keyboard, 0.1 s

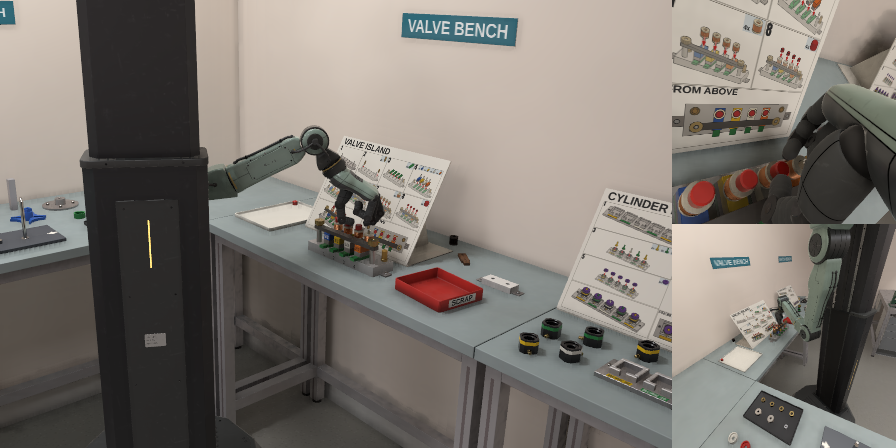R 78 570 1723, -1 100 0, 100 1 -5, 11, tips 22 34 128, 24 74 130, 8 54 77, -13 50 68. Base. Camera 666, 1 31 95, 100 -3 0

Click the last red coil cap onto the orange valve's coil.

> z4 thumb 0 1 1 middle 0 0 2 ring 0 0 2
